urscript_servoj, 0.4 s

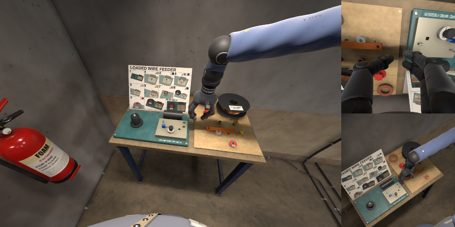R joints 115 31 -113 122 -67 10 89, 637 -76 107, 3 6 -100, -1 100 6, 22, tips 0 -22 176, 15 22 178, -15 22 178. Torso joints 605. Camera 137 8 614, 70 11 -71, 15 -99 0
servoj([2.0059, 0.5396, -1.9808, 2.1363, -1.1645, 0.1821, 1.5603])
rq_move(219)
set_thumb([0.000, -0.022, 0.176])
set_index([0.015, 0.022, 0.178])
set_middle([-0.015, 0.022, 0.178])
set_torso([0.605])

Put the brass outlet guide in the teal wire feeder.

servoj([2.0242, 0.7362, -2.0462, 2.1090, -1.1821, 0.1813, 1.5260])
rq_move(220)
set_index([0.015, 0.021, 0.178])
set_middle([-0.015, 0.020, 0.177])
